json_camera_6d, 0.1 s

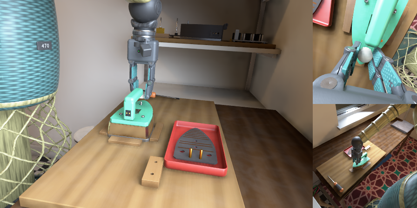R -44 -40 652, -6 95 31, -99 -10 13, 29. Camera 280, 5 -95 -31
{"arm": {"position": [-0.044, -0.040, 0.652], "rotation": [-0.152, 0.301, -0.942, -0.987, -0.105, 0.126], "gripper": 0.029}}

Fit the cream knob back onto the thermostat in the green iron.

{"arm": {"position": [-0.045, -0.030, 0.655], "rotation": [-0.152, 0.302, -0.941, -0.987, -0.101, 0.127], "gripper": 0.000}}
